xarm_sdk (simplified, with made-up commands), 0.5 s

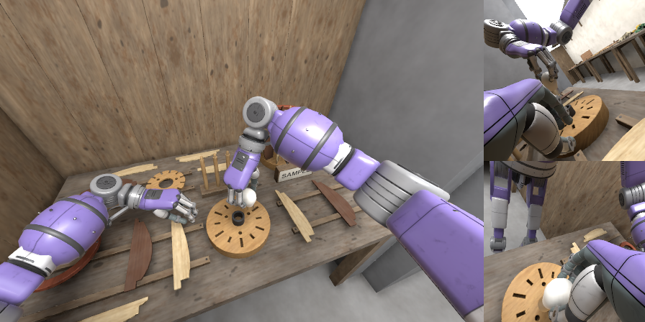R 467 -31 164, 12 -12 -99, -72 67 -17, 38, tips 15 17 124, 24 71 125, 6 69 125, -10 43 56. L 458 142 80, -4 -53 -85, 1 85 -53, 18, tips 15 -30 124, 23 -63 126, 7 -64 125, -10 -40 66. Base. Camera 147 -4 557, 77 -4 -64, -5 -100 0
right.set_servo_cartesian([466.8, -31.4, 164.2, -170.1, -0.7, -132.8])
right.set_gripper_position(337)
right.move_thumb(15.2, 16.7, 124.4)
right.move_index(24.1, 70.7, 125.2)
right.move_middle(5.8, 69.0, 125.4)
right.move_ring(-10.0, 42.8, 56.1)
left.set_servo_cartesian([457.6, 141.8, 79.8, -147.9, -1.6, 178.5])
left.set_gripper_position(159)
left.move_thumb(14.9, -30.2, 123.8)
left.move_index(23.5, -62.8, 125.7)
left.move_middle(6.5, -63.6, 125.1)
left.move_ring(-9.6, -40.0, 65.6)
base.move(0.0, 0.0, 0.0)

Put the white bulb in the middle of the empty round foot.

right.set_servo_cartesian([472.8, -3.2, 141.8, -179.6, -1.3, -129.4])
right.set_gripper_position(205)
right.move_thumb(15.9, 29.0, 122.5)
right.move_index(23.2, 63.1, 124.1)
right.move_middle(5.7, 63.4, 123.4)
right.move_ring(-10.0, 42.1, 55.7)
left.set_servo_cartesian([456.4, 125.0, 73.4, -145.7, -0.2, 179.3])
left.set_gripper_position(162)
left.move_thumb(14.7, -30.1, 123.8)
left.move_middle(6.6, -63.6, 125.1)
left.move_ring(-9.7, -40.8, 65.3)
base.move(0.0, -0.2, 0.0)
